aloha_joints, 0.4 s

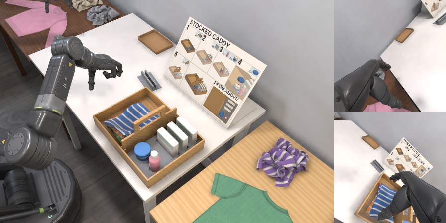R joints 134 53 -92 103 93 -80 37, 516 -216 1082, 0 0 -100, 97 25 0, 96, tips 15 -11 123, 24 103 125, 6 105 126, -10 40 66, -22 39 59. L joints 119 74 -77 99 86 -86 21, 501 409 1049, -1 0 -100, -100 5 1, 96, tips 15 10 123, 24 -103 125, 6 -105 126, -10 -40 66, -22 -39 59. Torso joints 180. Base. Camera 345 -1006 1805, 31 57 -76, 88 -47 1
[2.072, 1.295, -1.341, 1.720, 1.508, -1.506, 0.375, 1.00, 0.015, 0.010, 0.123, 0.024, -0.103, 0.125, 0.006, -0.105, 0.126, -0.010, -0.040, 0.066, -0.022, -0.039, 0.059, 2.335, 0.929, -1.613, 1.793, 1.630, -1.393, 0.653, 1.00, 0.015, -0.011, 0.123, 0.024, 0.103, 0.125, 0.006, 0.105, 0.126, -0.010, 0.040, 0.066, -0.022, 0.039, 0.059, 0.180, 0.000, 0.000, 0.000]

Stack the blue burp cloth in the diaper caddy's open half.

[2.110, 1.278, -1.313, 1.749, 1.516, -1.574, 0.427, 1.00, 0.015, 0.013, 0.123, 0.024, -0.106, 0.124, 0.006, -0.107, 0.125, -0.010, -0.040, 0.066, -0.021, -0.039, 0.059, 2.368, 0.919, -1.597, 1.805, 1.648, -1.437, 0.694, 1.00, 0.015, -0.013, 0.123, 0.024, 0.106, 0.124, 0.006, 0.107, 0.125, -0.010, 0.040, 0.066, -0.021, 0.039, 0.058, 0.180, 0.000, 0.000, 0.000]
